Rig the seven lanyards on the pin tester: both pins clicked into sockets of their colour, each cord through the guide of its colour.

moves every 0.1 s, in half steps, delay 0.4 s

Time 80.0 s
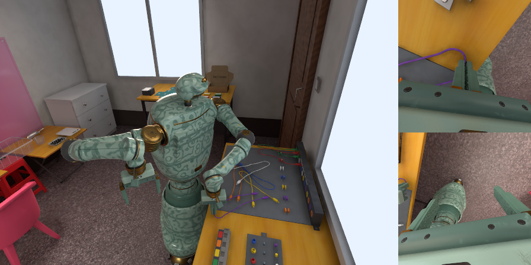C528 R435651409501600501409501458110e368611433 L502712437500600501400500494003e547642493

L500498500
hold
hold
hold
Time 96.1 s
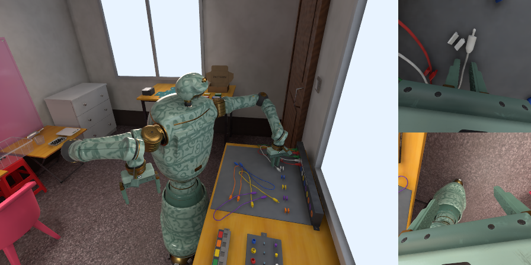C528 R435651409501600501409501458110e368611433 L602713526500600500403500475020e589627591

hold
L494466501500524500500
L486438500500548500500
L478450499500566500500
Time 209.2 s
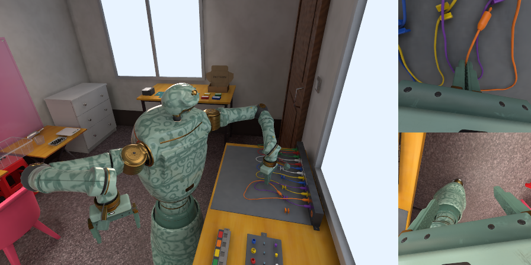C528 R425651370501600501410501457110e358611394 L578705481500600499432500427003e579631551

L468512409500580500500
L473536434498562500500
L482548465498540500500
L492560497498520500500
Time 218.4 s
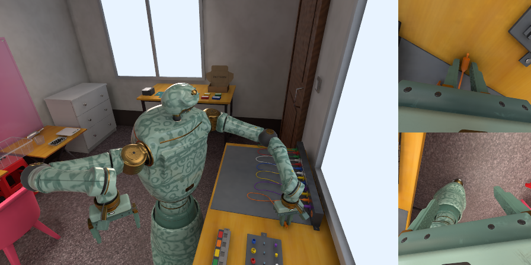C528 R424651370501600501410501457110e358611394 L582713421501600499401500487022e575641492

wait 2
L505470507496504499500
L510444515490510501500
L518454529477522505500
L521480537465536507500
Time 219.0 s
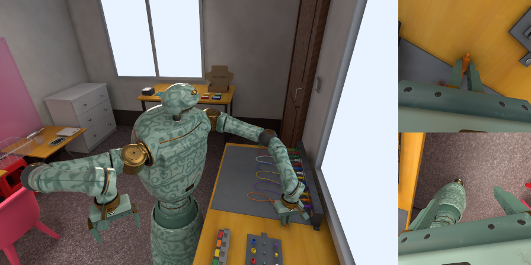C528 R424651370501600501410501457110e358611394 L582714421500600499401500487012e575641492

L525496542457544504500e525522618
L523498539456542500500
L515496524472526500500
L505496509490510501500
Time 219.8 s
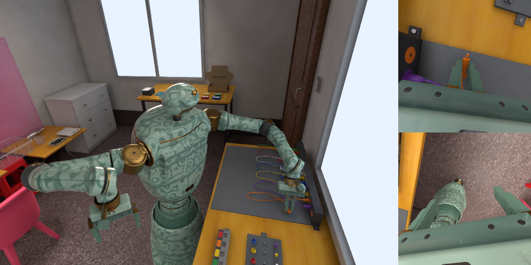C528 R425651371501600501410501457110e358611394 L589705432491593464403500524012e582643522

L499532494
L498520498
L500510502
L504506501500496498500
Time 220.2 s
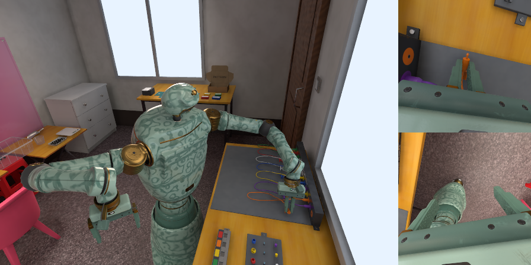C528 R424651370501600501410501457110e358611394 L589707431491593464403500524012e582643522

L515500492502476498500
L526496485506452499500
L536490489512430500500
L541484493518414500500
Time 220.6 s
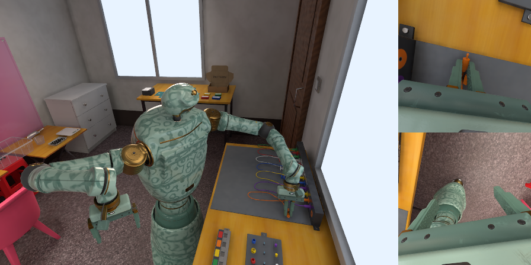C528 R425651370501600501410501457110e358611394 L589711431491593464403500524012e581646521

L541480497522408503500
L536480499521410507500e492466438
L532482500517410510500e490468440
L528484502515406512500
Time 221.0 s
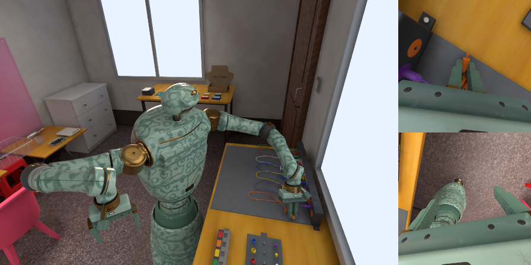C528 R424651370501600501410501457110e358611394 L594710428504595470401499484012e581644517

L522490503512410514500
L518492502510420513500
L510494501505450509500
L502496500501482504500
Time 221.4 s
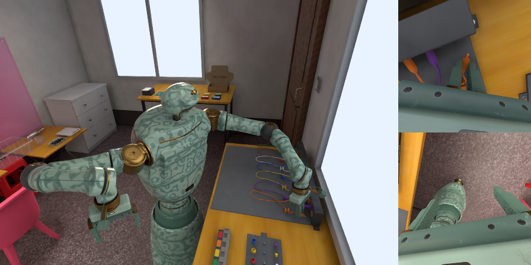C528 R424651370501600501410501457110e358611394 L602707428511599490434499425012e580638505

hold
L500498500
L502498500
L508498499
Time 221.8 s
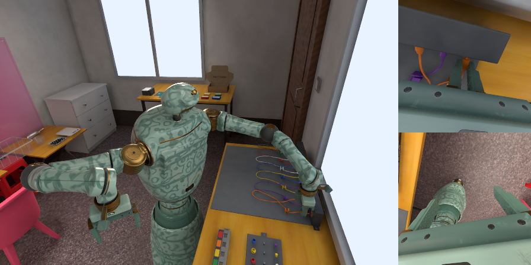C528 R425651370501600501410501457110e358611394 L605706429505600500476501403012e577636496

L517496496
L523496493498502500500
L525498493498502498500
L527500494499500494500
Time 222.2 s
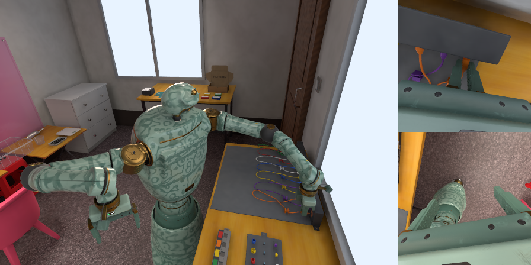C528 R424651370501600501410501457110e358611394 L605706428504600500476501403012e577636496

L527500494497498492500
L525500493
L521498495
hold
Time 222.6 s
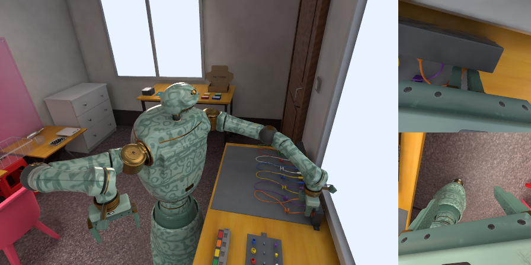C528 R424651371501600501410501457110e358611394 L608705428503600500475500403012e576637493

hold
L508498499499500496500
L498498502500500498500
L496498501
hold
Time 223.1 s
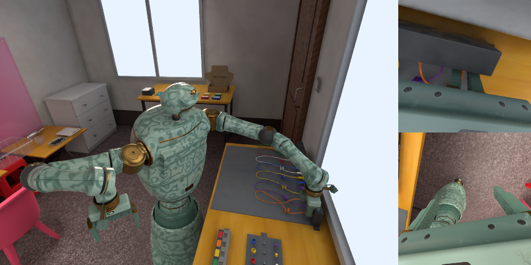C528 R424651371501600501410501457110e358611394 L609705427504600499476500403012e575638491

hold
hold
L500498502
hold
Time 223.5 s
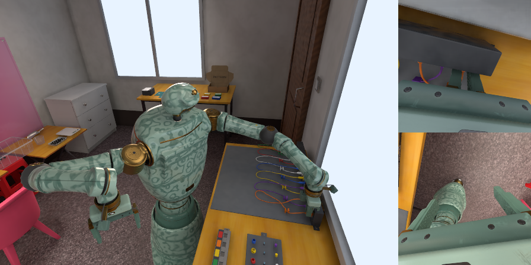C528 R425651370501600501410501457110e358611394 L609706427505600500476501403012e576637492

L498498502
hold
L498498502500500500511
hold
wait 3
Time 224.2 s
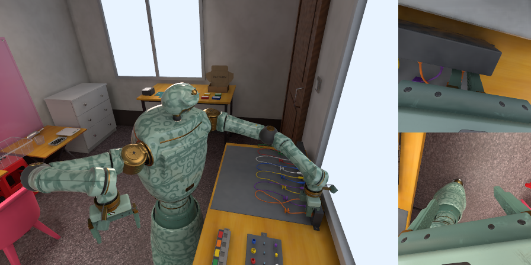C528 R425651370501600501410501457110e358611394 L609706427505600499476501403012e576637492

L498490500
L496476501500500500518
L474458511
L448440523
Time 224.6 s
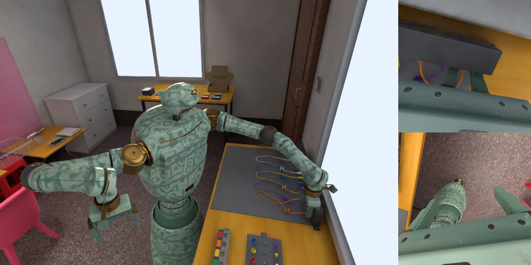C528 R425651370501600501410501457110e358611394 L609705427505600499476501403023e576637493

L428418537498500498500
L418398541499502496500
L412402543499502496500
L410420542499500496500
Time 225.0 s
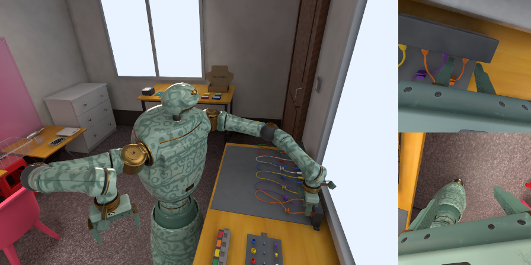C528 R425651370501600501410501457110e358611394 L605699429505600499476501403041e577634495

L414462543
L420500540502500500500
L448514527
L478508511
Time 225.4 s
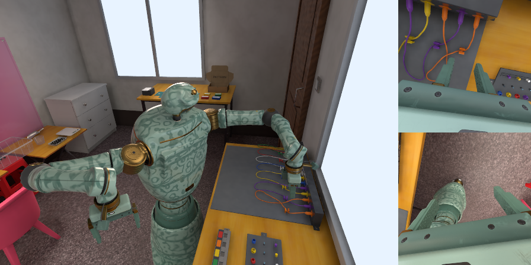C528 R424651370501600501410501457110e358611394 L588679437509600497475499403041e582622510

hold
hold
hold
hold
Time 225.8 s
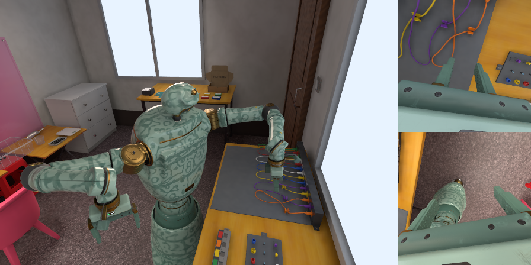C528 R424651370501600501410501457110e358611394 L575678444511599497475500403041e582617517

hold
hold
hold
hold
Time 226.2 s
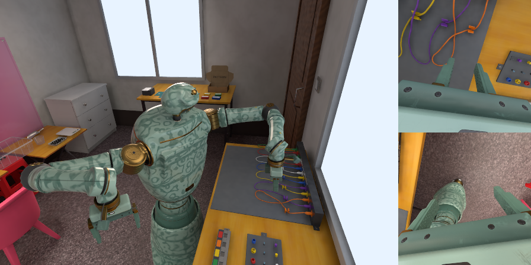C528 R424651370501600501410501457110e358611394 L574678444510599498475500403041e582617517

hold
hold
hold
hold
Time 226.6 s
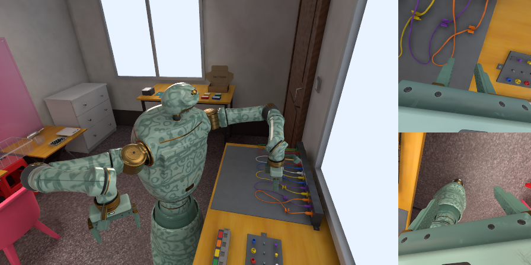C528 R424651370501600501410501457110e358611394 L574678444510599498475500403041e582617517

done
